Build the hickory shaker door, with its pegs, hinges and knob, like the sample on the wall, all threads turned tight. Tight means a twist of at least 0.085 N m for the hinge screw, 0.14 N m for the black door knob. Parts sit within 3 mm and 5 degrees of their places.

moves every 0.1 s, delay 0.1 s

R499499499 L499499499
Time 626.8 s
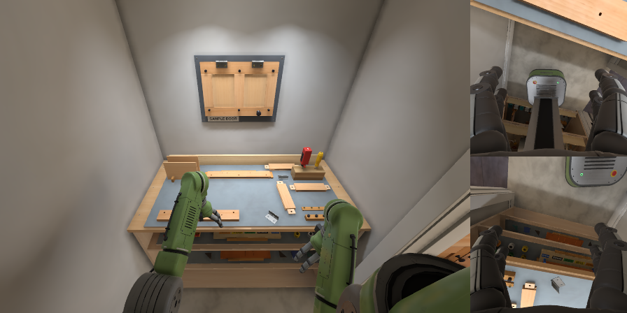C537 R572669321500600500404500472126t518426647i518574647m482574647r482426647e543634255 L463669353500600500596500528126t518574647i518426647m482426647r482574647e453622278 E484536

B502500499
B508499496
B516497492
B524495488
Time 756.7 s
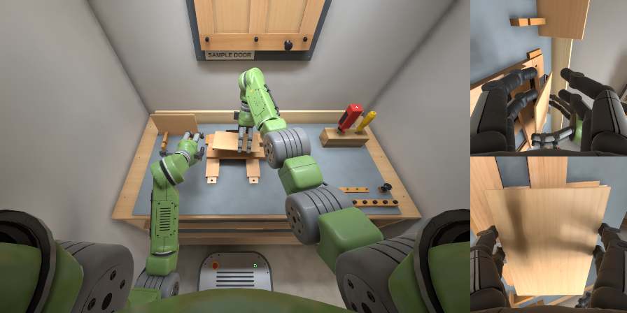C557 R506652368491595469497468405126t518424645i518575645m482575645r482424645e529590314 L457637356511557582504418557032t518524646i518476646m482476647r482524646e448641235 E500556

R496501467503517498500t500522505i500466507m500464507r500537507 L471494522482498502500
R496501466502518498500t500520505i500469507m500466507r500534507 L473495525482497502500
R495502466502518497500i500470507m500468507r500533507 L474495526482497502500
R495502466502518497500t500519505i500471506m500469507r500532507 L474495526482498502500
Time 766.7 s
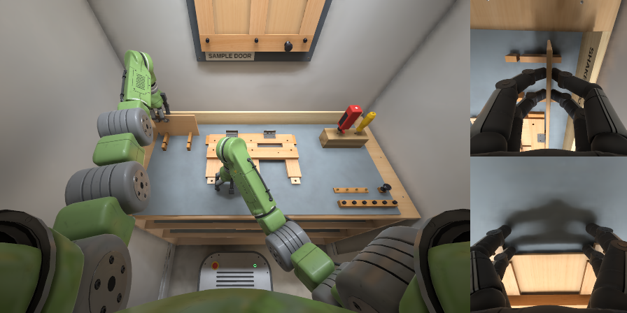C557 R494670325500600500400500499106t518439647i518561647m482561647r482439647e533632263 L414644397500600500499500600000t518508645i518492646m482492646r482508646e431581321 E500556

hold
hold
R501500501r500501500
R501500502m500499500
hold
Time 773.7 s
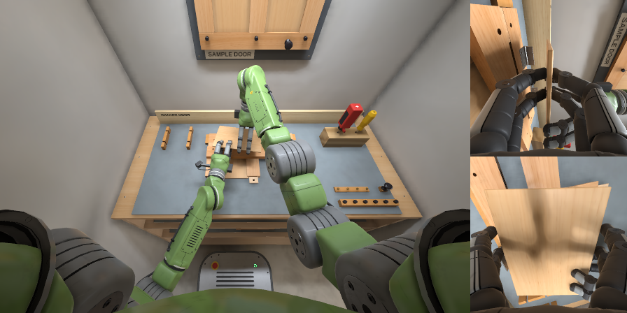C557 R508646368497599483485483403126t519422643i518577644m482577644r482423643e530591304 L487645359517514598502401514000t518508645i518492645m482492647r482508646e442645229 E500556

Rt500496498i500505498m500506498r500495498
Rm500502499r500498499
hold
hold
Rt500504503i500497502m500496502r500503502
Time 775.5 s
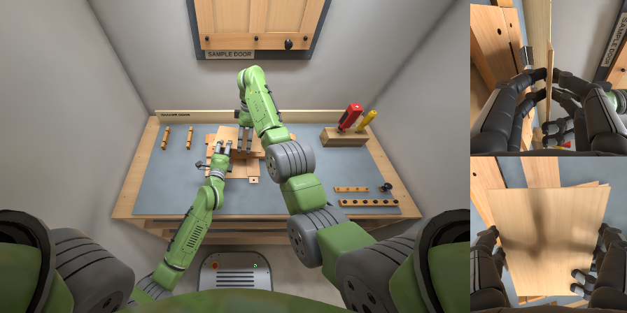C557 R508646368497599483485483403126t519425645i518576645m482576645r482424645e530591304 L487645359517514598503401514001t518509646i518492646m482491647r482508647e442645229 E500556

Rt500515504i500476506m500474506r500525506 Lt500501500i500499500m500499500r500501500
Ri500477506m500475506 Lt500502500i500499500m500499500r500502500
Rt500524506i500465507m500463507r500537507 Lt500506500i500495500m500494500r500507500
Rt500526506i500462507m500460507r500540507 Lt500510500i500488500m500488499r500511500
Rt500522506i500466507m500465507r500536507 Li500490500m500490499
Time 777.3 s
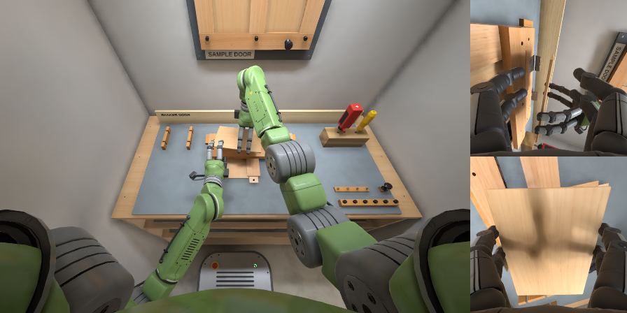C557 R508647368497599483485483403126t519425645i518576645m482576645r482424645e530591304 L480642348503526596486405526071t518544647i518457647m482457647r482543647e438643225 E500556

Rt500521506i500469507m500467507r500534507 L488497501490488492500
Rt500518505i500472507m500470507r500530507 L488497501490487491500
Rt500517505i500475507m500473507r500528507 L488498502489487491500
Rt500516504i500476506m500474506r500526506 L488498502489488492500
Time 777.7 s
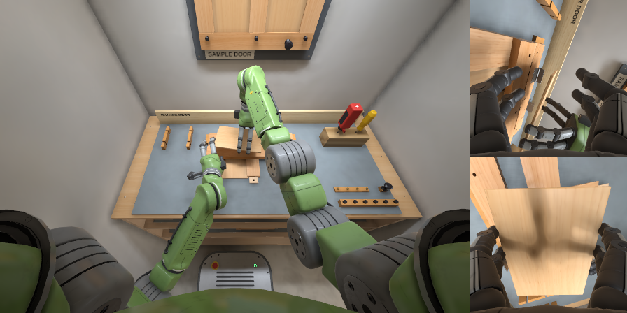C557 R508646368497599483485483403126t519425645i518576645m482576645r482425645e530591304 L475642349492540591471411536075t518546647i518455647m482455647r482545647e442644231 E500556

Rt500515504i500477506m500475506 L488498502489488492500
Rt500523506i500466507m500464507r500536507 L488497502489488491500
R501499498500501500500t500524506i500464507m500462507r500538507 L488497502489488491500
R502500494501503500500r500539507 L488497502490487492500
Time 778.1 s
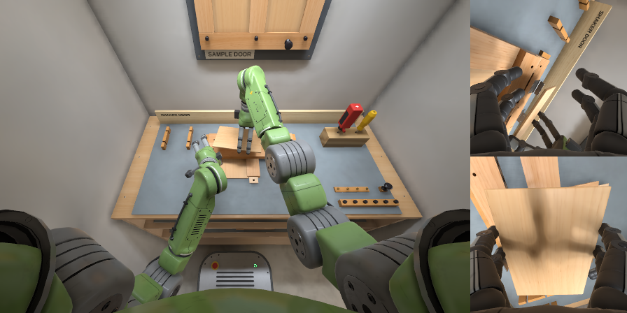C557 R508647368497599483485483403126t519425645i518576645m482576645r482424645e530591304 L469642350482555581452423542076t518546647i518454647m482455647r482545647e448643240 E500556

R504501488501506500500i500463507m500461507 L488498502490487492500
R508503480501509499500t500521505i500468507m500466507r500534507 L487498501489488491500
R511505474501513498500t500519505i500471507m500469507r500531507 L487497501489488491500
R512506468501516499500t500517505i500474507m500471507r500529507 L488497502489488492500
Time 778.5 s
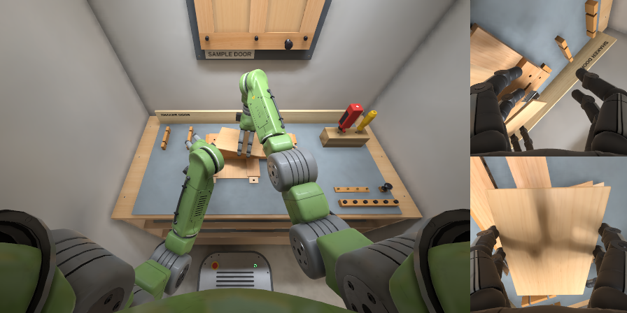C557 R510647364497599485477485404126t519425645i518576645m482576645r482425645e532595298 L463642351477572566433439543076t518546647i518454647m482455647r482545647e452640251 E500556

R514507465501517499500t500522506i500466507m500464507r500536507 L487497502489488492500
R515507464500517498500t500524506i500464507m500462507r500538507e511513465 L487498502490488491500e502493516
R514507465500518498500i500463507m500461507r500539507 L487498502490488491500
R514507465500518498500t500525506i500462507m500459507r500541507 L487498503489488492500
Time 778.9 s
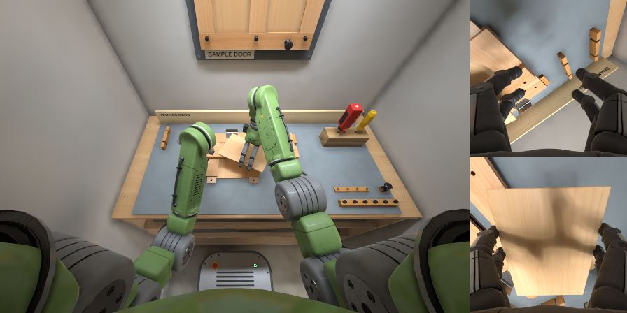C557 R516651350495599488453488413126t519425645i518576645m482576645r482425645e537603283 L457642352477584549419456537076t518546647i518454647m482455647r482545647e454636262 E500556

R514509464500518498500t500526506i500461507 L487498503489488492500
R514508464501518498500 L487498502489488491500
R514508464501518498500 L487497502490487491500
R514508464500518498500 L487497502490488492500
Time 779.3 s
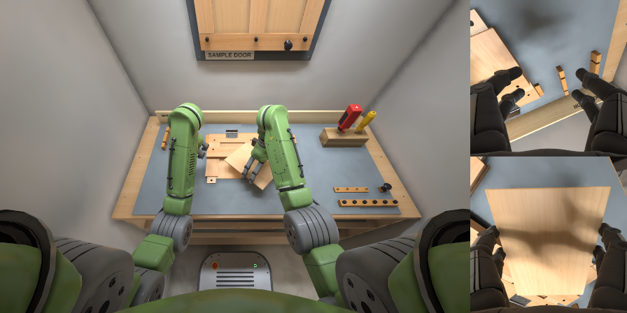C557 R522655335495600492431491428126t519425646i518576645m482576645r482425645e541611266 L451642353481593531408473527076t518546647i518454647m482455647r482545647e453629272 E500556

R514508465500518498500 L486498502490488492500
R514508465501518498500 L486499502490488491500
R514508464501518498500 L487499501490489491500
R514508464500518498500 L489499501492490493500
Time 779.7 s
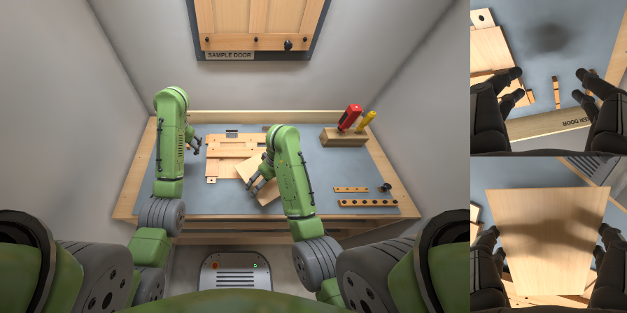C557 R528658320496600495414494450126t519425646i518576645m482576645r482425645e545616250 L446641354490599513401488512076t518546647i518454647m482455647r482545647e449617278 E500556

R514509464500518498500 L491499500493492495500
R514509464500518498500 L493499500495494496500
R514509464501518497500 L495499500497496497500
R514508466501518497500
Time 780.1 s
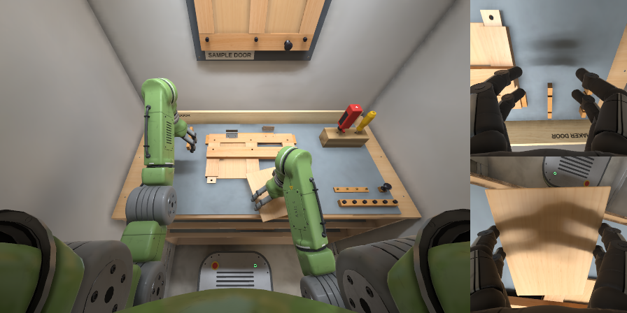C557 R534662305497600498403497475126t519425646i518576645m482576645r482425645e548621233 L442641354498600501400498500076t518546647i518454647m482455647r482545647e446607282 E500556

R512509470500516498500
R508514480500510499500 L500500499500500500500
R504518491500504500500 L500500499
R501512498500502500500
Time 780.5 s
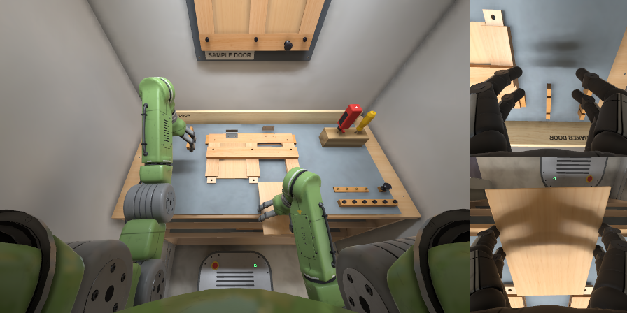C557 R539666293500600500400500497126t519425646i518576645m482576645r482425645e550624220 L441641355500600500400500499076t518546647i518454647m482455647r482545647e446606283 E500556

hold
hold
hold
hold
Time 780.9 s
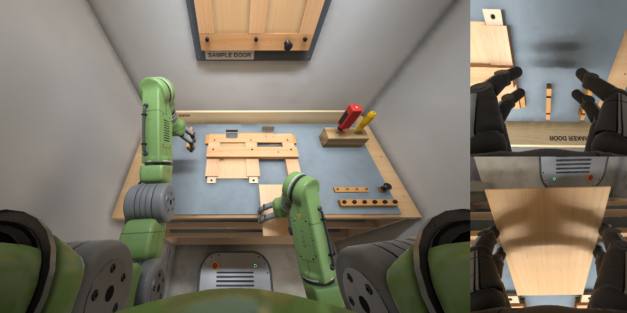C557 R540670293500600499400500499126t519425646i518576645m482576645r482425645e550626219 L441641354500600500400500499076t518546647i518454647m482455647r482545647e446606283 E500556

hold
hold
hold
hold
R499502501
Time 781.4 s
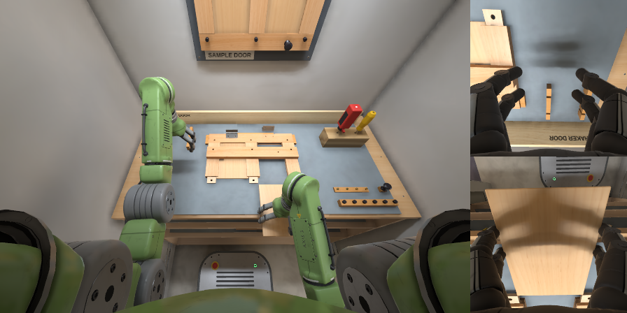C557 R540669293500600499400500499126t519425646i518576645m482576645r482425645e550626219 L441641354500600500400500499076t518546647i518454647m482455647r482545647e446606283 E500556

R499503504
R500502507
R500500510
R500499512
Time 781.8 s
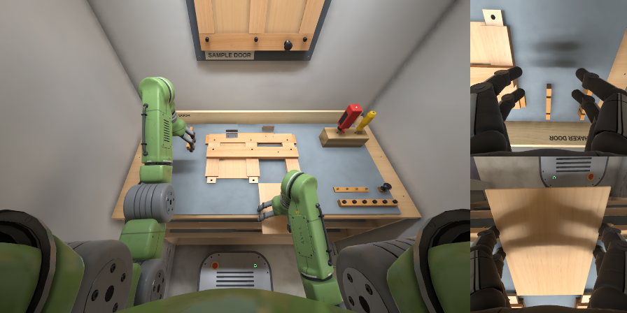C557 R539671296500600499400500499126t519425646i518576645m482576645r482425645e549627221 L441641354500600500400500499076t518546647i518454647m482455647r482545647e446606283 E500556

R500499513
R500499514
R500499514
R500499516
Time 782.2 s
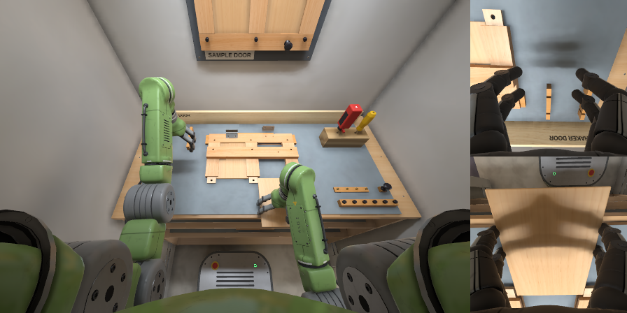C557 R539671302500600499400500499126t519425646i518576645m482576645r482425645e548628227 L441641354500600500400500499076t518546647i518454647m482455647r482545647e446606283 E500556

R500499520
R500499524
R500499526
R500499525
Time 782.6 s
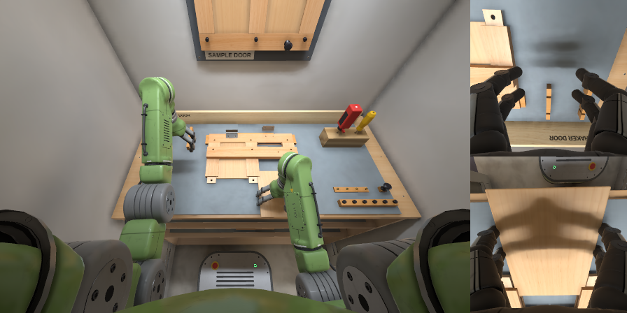C557 R539671310500600499400500499126t519425646i518576645m482576645r482425645e547628236 L441641354500600500400500499076t518546647i518454647m482455647r482545647e446606283 E500556

R500499522t500519505i500471507m500469507r500531507
R500499513t500506502i500491503m500490503r500510503
Rt500499500i500501500m500501500r500499500
Rt500499500i500501499m500501500r500499500
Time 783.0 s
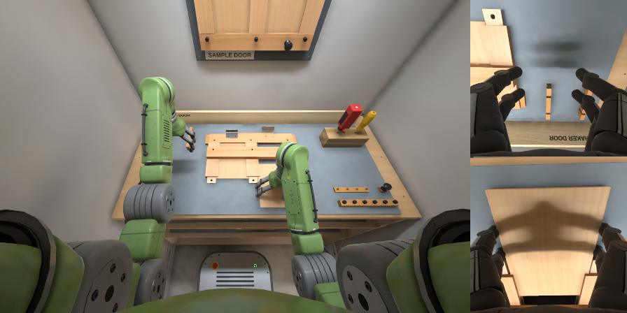C557 R539671319500600499400500499126t519424645i518577645m482577645r482424645e546628245 L441641354500600500400500499076t518546647i518454647m482455647r482545647e446606282 E500556

Rt500499500i500501499m500501500r500499500
Rt500498500i500502499m500501500r500499500
Rt500494497i500506497m500506497r500494497
Rt500496497i500506496m500504497r500496497
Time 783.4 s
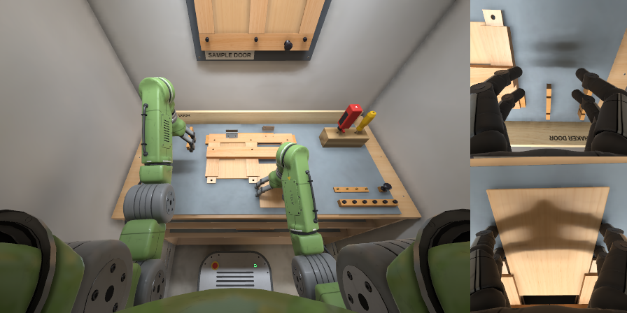C557 R539670319500600500400500499126t519422645i518579644m482579644r482422644e546628245 L441641354500600500400500499076t518546647i518454647m482455647r482545647e446606283 E500556

Rt500498498i500504497m500502498r500497498
Ri500501500r500500499
R500499498t500501500i500498501m500499500r500501500
R500499490i500497502
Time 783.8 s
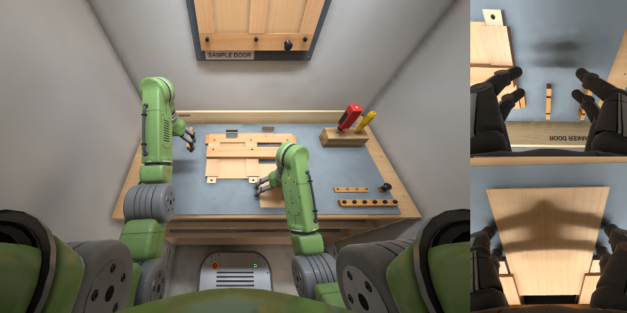C557 R539671319500600500400500499126t519418642i518584641m482582642r482419642e546628245 L441641354500600500400500499076t518546647i518454647m482455647r482545647e446606283 E500556

R500499480m500500501
R501499471
R501498465
R501498462m500499500
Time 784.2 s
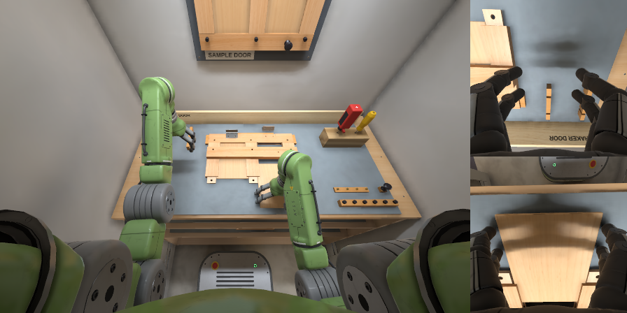C557 R539670310500600500400500499126t519419642i518581642m482582642r482419642e547628238 L441641354500600500400500499076t518546647i518454647m482455647r482545647e446606282 E500556

R500499463
R500499469
R500499476
R500499487
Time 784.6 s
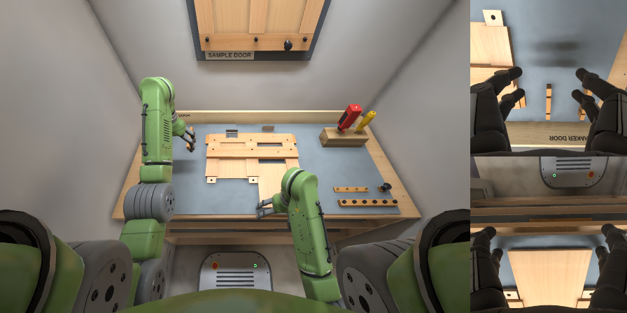C557 R540669297500600500400500499126t519419642i518581642m482581643r482419642e549627223 L441641355500600500400500499076t518546647i518454647m482455647r482545647e446606283 E500556

hold
hold
Rt500502501i500498501m500498501
R500500499t500507504i500493504m500493504r500505504
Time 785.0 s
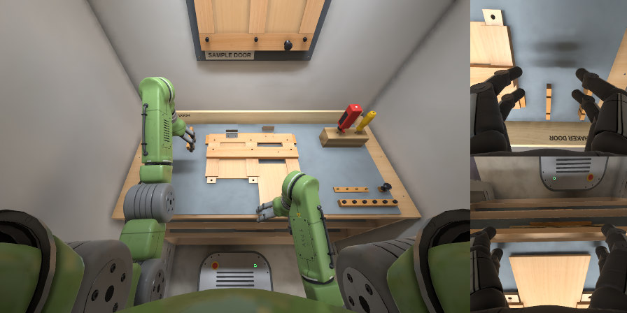C557 R540669294500600500400500499126t519419642i518581642m482581642r482419642e550627220 L441641354500600500400500499076t518546647i518454647m482455647r482545647e446606283 E500556

Rt500511504i500489504m500489504r500509504
Rt500510503i500490503m500490503r500510504
Ri500490501m500490501r500511502
Rr500511500
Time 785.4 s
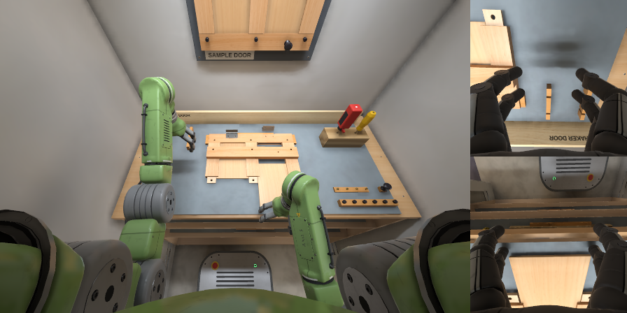C557 R540669294500600500400500499124t519431647i518570646m482570646r482428646e550627220 L441641354500600500400500499076t518546647i518454647m482455647r482545647e446606283 E500556

Rt500502500i500494500m500495500r500505500
Rt500505500i500495500m500495500r500505500
Rt500503501i500495501m500495501r500505501
Rt500509502i500482502m500482502r500520502
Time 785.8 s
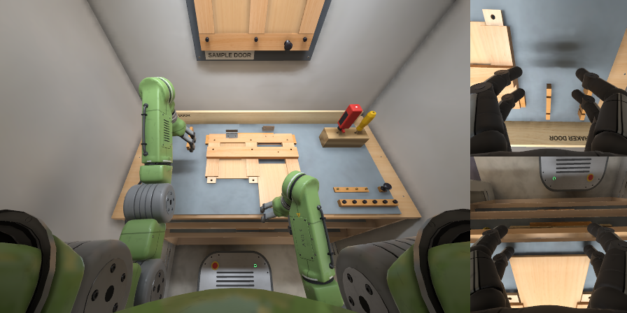C557 R540669294500600500400500499111t519435647i518562646m482563647r482437647e550627220 L441641354500600500400500499076t518546647i518454647m482455647r482545647e446606283 E500556

Rt500502500i500499500m500499500r500501500
Rt500502499
R500500501
R500500508
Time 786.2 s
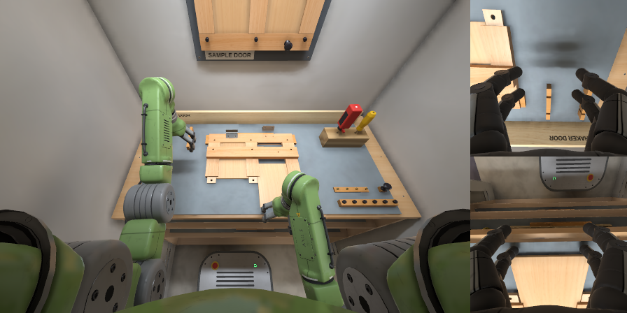C557 R540669294500600500400500499104t519439647i518559647m482559647r482441647e550627220 L441641354500600500400500499076t518546647i518454647m482455647r482545647e446606283 E500556

R500499517
R500499522
R500499524
R501500524m500501500
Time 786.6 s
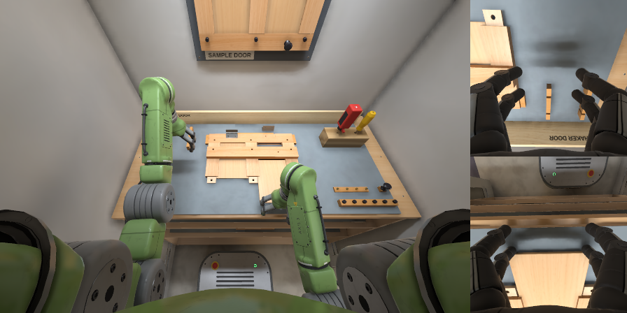C557 R540669302500600499400500499105t519439647i518560647m482560647r482439647e549627227 L441641355500600500400500499076t518546647i518454647m482455647r482545647e446606283 E500556

R500500525
R500500524
R500499524
R500499524
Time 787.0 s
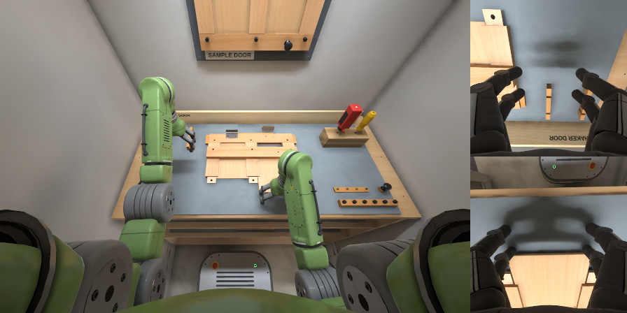C557 R540670312500600499400500499105t519439647i518560647m482561647r482439647e547628238 L441641354500600500400500499076t518546647i518454647m482455647r482545647e446606283 E500556

R500499523
R500499520
R500499516
R500499511
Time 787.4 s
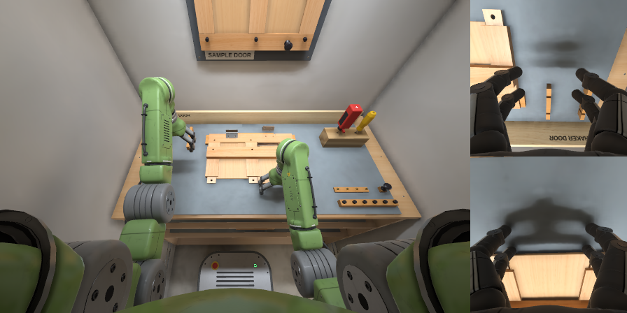C557 R539669322500600499400500499105t519439647i518560647m482561647r482439647e546628248 L441641354500600500400500499076t518546647i518454647m482455647r482545647e446606282 E500556

R500499508
R500499507
R501500507
R501500504
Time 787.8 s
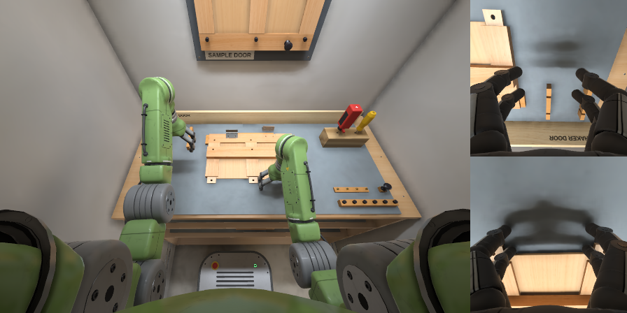C557 R539669326500600499400500499105t519439647i518560647m482561647r482439647e546628252 L441641354500600500400500499076t518546647i518454647m482455647r482545647e446606283 E500556

R500499501
hold
hold
R500492495m500499500 L504500500500497500500
R503484491 L508501501500494500500
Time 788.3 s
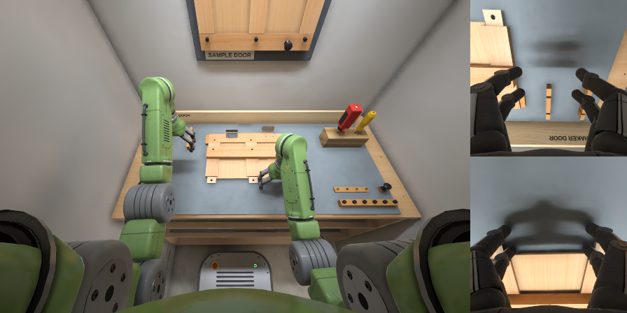C557 R539669327500600499400500499105t519439647i518560647m482561647r482439647e546628254 L441641354500600500400500499076t518546647i518454647m482455647r482545647e446606283 E500556

R515481495 L513501501500491500500
R528481502e502494502 L517501501500488500500e506498501
R539484507e502499506 L521501502501484500500e508498501
R545487509e504500509 L524502503501482500500e509499502
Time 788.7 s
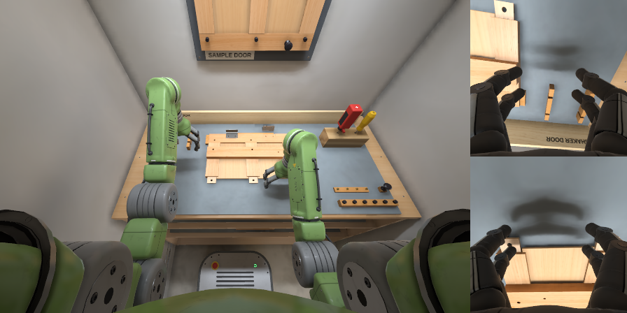C557 R546662326500600500400500499105t519439647i518560647m482561647r482439647e547625253 L446642355500600499401499486076t518546647i518454647m482455647r482545647e448606283 E500556

R547489509e505499509 L525503503500482500500e509500504
R547488509 L525503503500482500500
R546488509 L525503503500482499500
R546489509 L524503502501481499500
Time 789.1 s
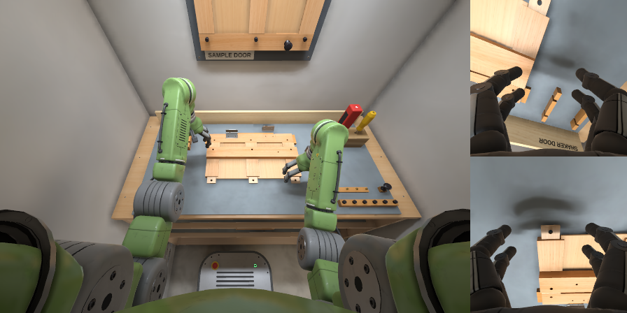C557 R566657330499600500400499499105t519439647i518560647m482561647r482439647e551622260 L457643357499600500409499459076t518546647i518454647m482455647r482545647e451606284 E500556

R544489508 L523503502501481500500
R541489507 L524502503500482500500
R532491506501500499500 L524502503500482499500
R523494504 L524503502500482499500
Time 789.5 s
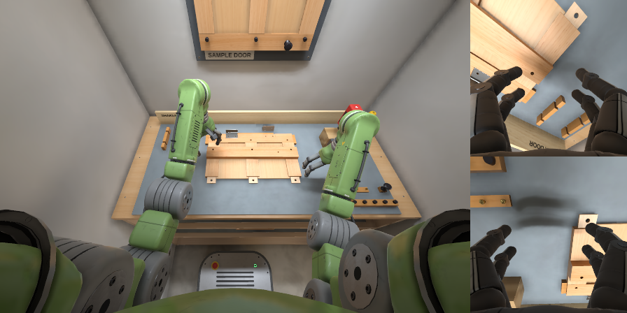C557 R583653334499600499400499499105t519439647i518560647m482561647r482439647e558617268 L466645358499600500421499438076t518546647i518454647m482455647r482545647e456609287 E500556

R511496501 L524503502500482500500
R502498499 L523503503501482500500
L523502503501482499500
L523502502501482499500
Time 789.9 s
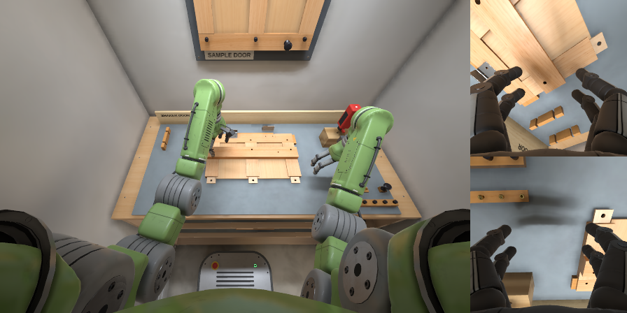C557 R591651335500600500400500499105t519439647i518560647m482561647r482439647e560615270 L478647360499600500444499417076t518546647i518454647m482455647r482545647e460612290 E500556

R499499499 L524502502500481500500
L524503503500481500500
L524503503501482499500
L523502502501482499500
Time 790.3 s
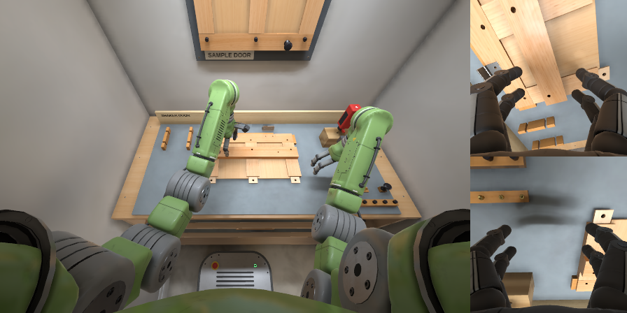C557 R591651335500600500400500499105t519439647i518560647m482561647r482439647e560615270 L488648362499600499467499406076t518546647i518454647m482455647r482545647e466613294 E500556

L520502502500484500500
L518502501500486500500
L513501500501489499500
L508500500501493499500
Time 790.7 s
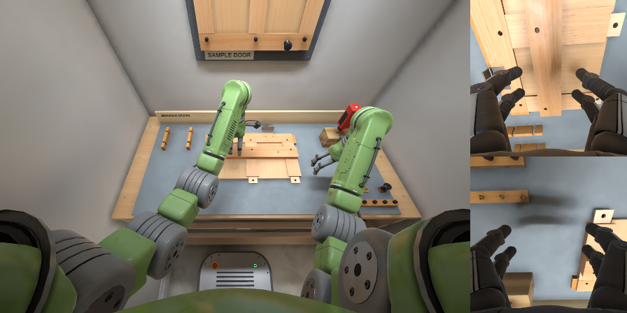C557 R591651335500600500400500499105t519439647i518560647m482561647r482439647e560615270 L499650363499600499494499400076t518546647i518454647m482455647r482545647e471614297 E500556

hold
L500499499500499500500
hold
hold
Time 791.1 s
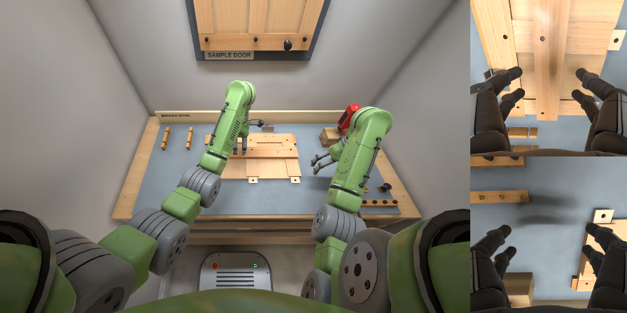C557 R591651335500600500400500499105t519439647i518560647m482561647r482439647e560615270 L501650364500600500501500400076t518546647i518454647m482455647r482545647e472615298 E500556

hold
hold
L498499498
R498499499 L497499498
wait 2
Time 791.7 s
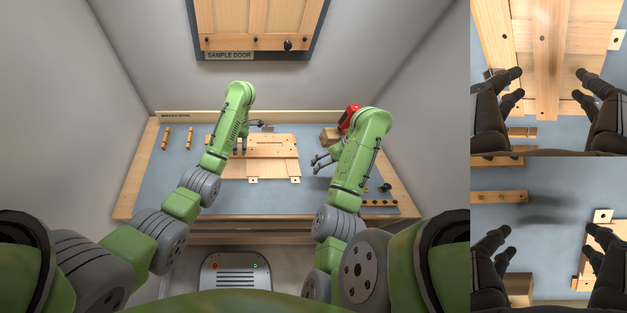C557 R591651335500600500400500499105t519439647i518560647m482561647r482439647e560615270 L501650364500600500501500400076t518546647i518454647m482455647r482545647e472615297 E500556

hold
L499508499
L499517499
L498522499
L498523499
